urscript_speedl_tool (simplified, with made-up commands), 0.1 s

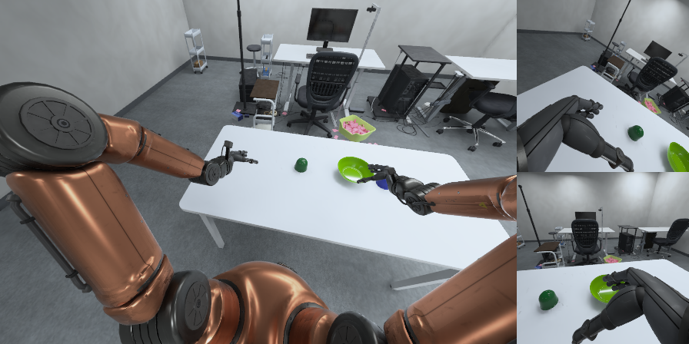R 403 503 408, -53 67 51, 69 0 72, 81, tips 13 -10 103, 18 89 104, 3 90 105, -11 90 102. L -32 468 459, 88 36 32, 44 -36 -82, 81, tips 13 10 103, 18 -89 104, 3 -89 105, -11 -90 102. Camera 757, 0 77 64, 100 0 0

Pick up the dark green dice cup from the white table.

right: speedl(in_tool([0.074, 0.066, 0.197, 0.15, -0.19, -0.10]), a=5)
right: rq_move(0)
right: set_thumb([0.000, 0.000, 0.000])
right: set_index([0.000, 0.000, 0.000])
right: set_middle([0.000, 0.000, 0.000])
right: set_ring([0.000, 0.000, 0.000])
left: speedl(in_tool([-0.016, 0.051, 0.102, -0.37, 0.53, -0.24]), a=5)
left: rq_move(0)
left: set_thumb([0.000, 0.000, 0.000])
left: set_index([0.000, 0.000, 0.000])
left: set_middle([0.000, 0.000, 0.000])
left: set_ring([0.000, 0.000, 0.000])
